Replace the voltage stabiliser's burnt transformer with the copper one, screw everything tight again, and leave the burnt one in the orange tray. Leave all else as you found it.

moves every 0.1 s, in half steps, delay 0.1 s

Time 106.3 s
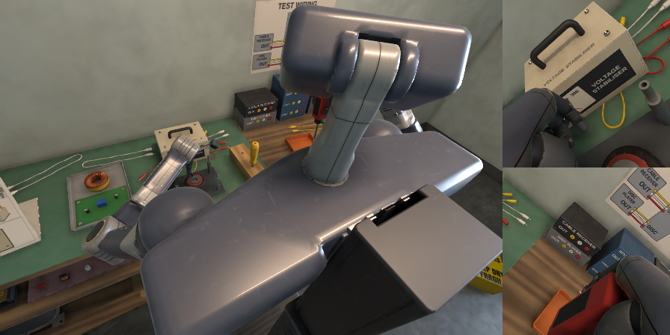C547 R571616437500600500451500587036t515513624i520564627m504564626r487556622l472556609e636616387 L454678411500600500544501410031t513484625i515421625m506456574r490460566l478461559e427646320

L507498486
L508498488
L508498490
L511500492
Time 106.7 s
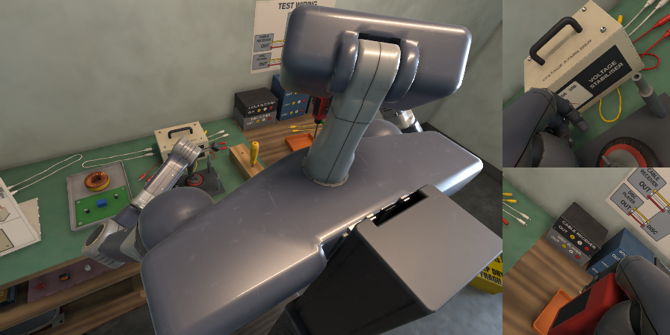C547 R571616437500600500451500587036t515513624i520564627m504564626r487556622l472556609e636616387 L455678409500600500544500410031t515484624i515421625m506456574r490460566l478461559e428647319

L513500493e499496504
L513498495
L512498500
L513500502
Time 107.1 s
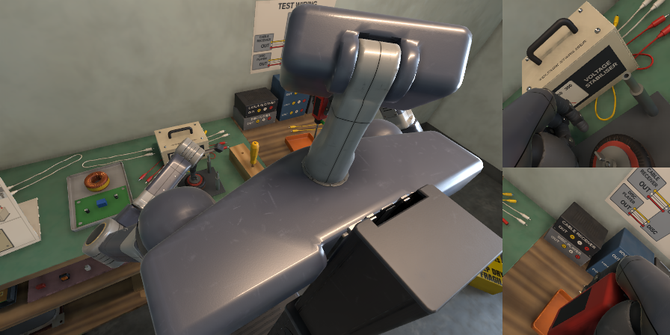C547 R571616437500600500451500587036t515513624i520564627m504564626r487556622l472556609e636616387 L458677408500600500544501410031t515484624i515421625m506456574r490460566l478461559e428646319

L511500504
L509498506t503500500
L508498509
L508500511t506500500
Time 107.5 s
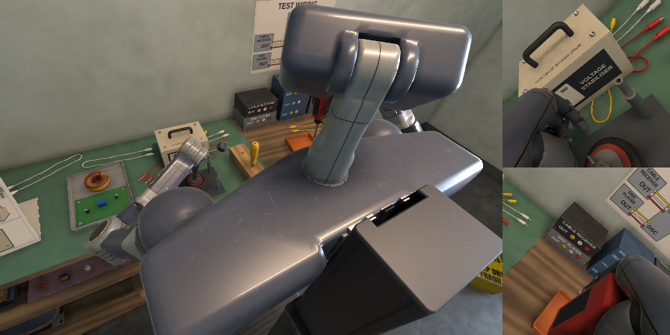C547 R571616437500600500451500587036t515513624i520564627m504564626r487556622l472556609e636616387 L460678409499600500543500410032t511486624i515421625m506456574r490460566l478461559e429646322

L506498507t507499500
Lt508497500
hold
Lt507495500
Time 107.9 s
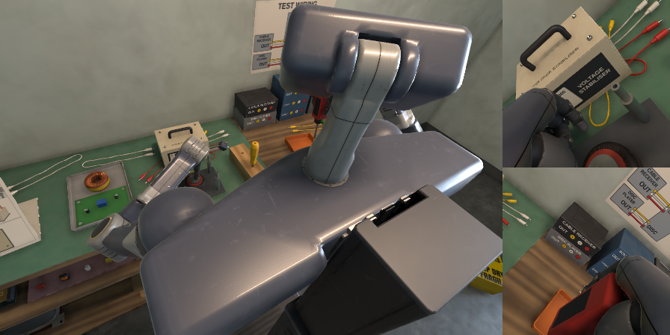C547 R571616437500600500451500587036t515513624i520564627m504564626r487556622l472556609e636616387 L461678410499600500543500410034t514488624i515421625m506456574r490460566l478461559e429646323

Lt506494500
Lt505493500
hold
Lt503493500
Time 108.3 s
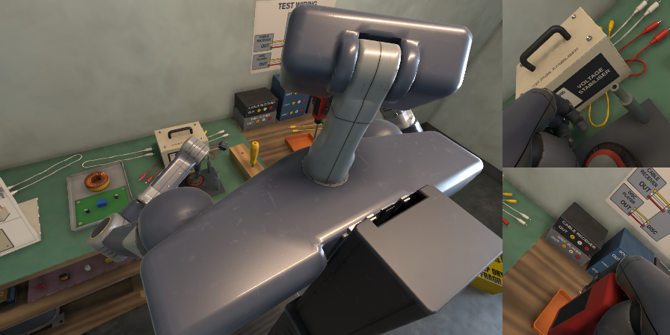C547 R571616437500600500451500587036t515513624i520564627m504564626r487556622l472556609e636616387 L461678410499600500543500410033t517487624i515421625m506456574r490460566l478461559e429646323

Lt502494500
Rr499501501 Lt501494500
L500496498
L498492492t501494500
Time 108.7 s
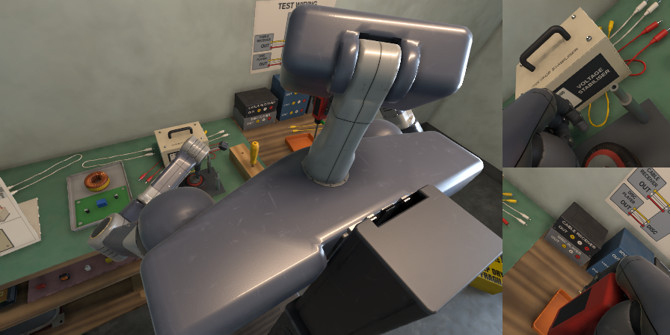C547 R571616437500600500451500587036t515513624i520564627m504564626r487556622l472556609e636616387 L461678410500600500543500410031t517485625i515421625m506456574r490460566l478461559e429646323

Rt501536491r501498499 L494484489t501495500
L487472488t500496500
L478472490t498500500
Rt504536491r500501500 L471482487t497503500
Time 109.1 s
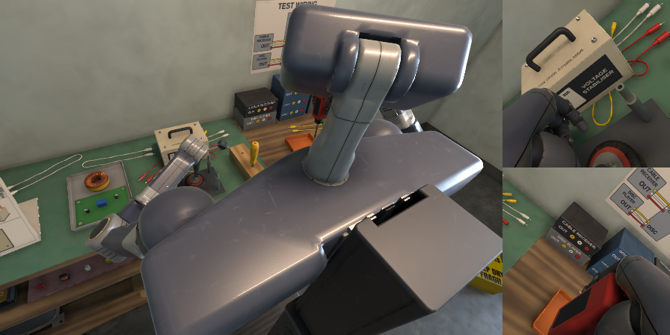C547 R571616438500600500451500587036t515513624i520564627m504564626r487556622l472556609e636616387 L459673409500600500543501410026t518480625i515421625m506456574r490460566l478461559e428645322

L471492489t498504500
L484498493
hold
Lt500501500
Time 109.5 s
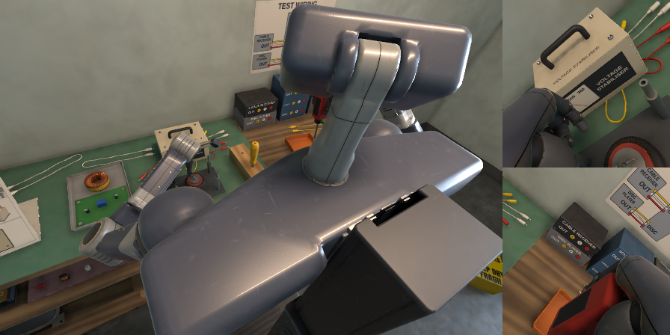C547 R571616437500600500451500587036t515513624i520564627m504564626r487557622l472556609e636616387 L455672408500600500543500410030t515483625i515421625m506456574r490460566l478461559e426645319

hold
L504502499
L518510500500500498500e504500511
L527520503e507504513
